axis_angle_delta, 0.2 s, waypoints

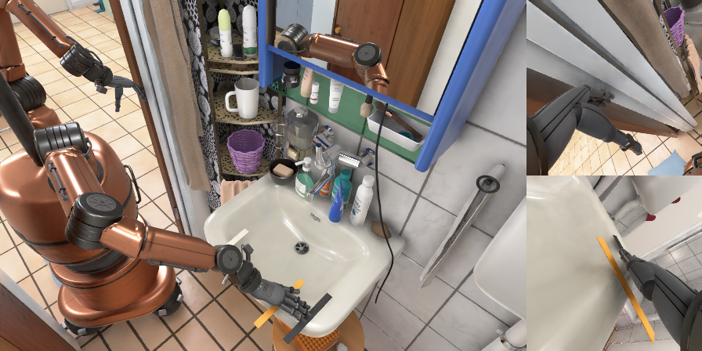R 227 -800 793, 7 -18 -98, 39 -90 19, 25, tips 46 87 63, 22 121 81, 4 130 84, -15 122 81. L 296 -24 1031, 0 0 -100, -100 0 0, 81, tips 13 10 103, 18 -89 104, 3 -89 105, -11 -90 102. Camera -77 -1059 1680, 49 51 -71, 71 -70 0

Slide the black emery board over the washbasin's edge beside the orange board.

right position: -0.5 0.7 0.4; rotation: 0.90 0.20 -0.38 0.7; gripper: 2.3; thumb: 0.0 0.0 0.0; index: 0.0 0.0 0.0; middle: -0.1 -0.6 0.6; ring: 0.0 -0.1 0.2
left position: 0.0 0.0 0.0
